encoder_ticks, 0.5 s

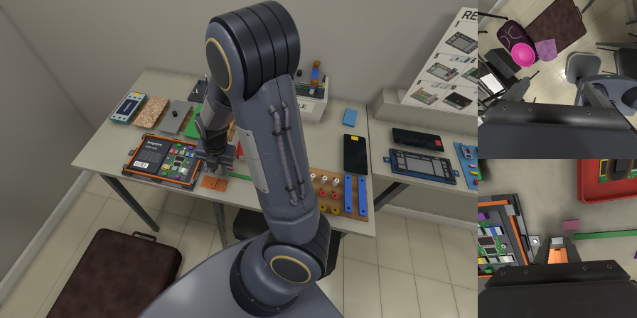R joints -28 35 -38 118 2 31 44, 394 -226 22, 0 0 -100, -77 -64 0, 30. L joints 24 -13 5 87 -18 98 -23, 276 406 365, 0 0 -100, 0 -100 0, 110. Torso joints 532. Base. Head -36 56. Camera 29 -42 674, 46 -33 -83, -59 -81 0
1732,2450,1616,3394,2069,2398,2552,30,2324,1900,2106,3041,1844,3168,1786,110,532,0,0,2048,1637,2680

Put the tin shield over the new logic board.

1748,2465,1627,3393,2075,2381,2544,30,2324,1900,2106,3041,1844,3168,1786,110,532,0,0,2048,1637,2680
